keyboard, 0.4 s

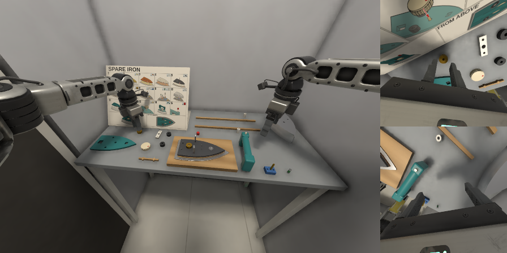R 308 300 386, -1 100 0, 72 0 70, 99. L -253 370 478, 0 100 0, 71 0 -71, 31. Base. Camera 412, 0 61 79, 100 0 0

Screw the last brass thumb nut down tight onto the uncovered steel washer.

L> d1 f20 w2 z9
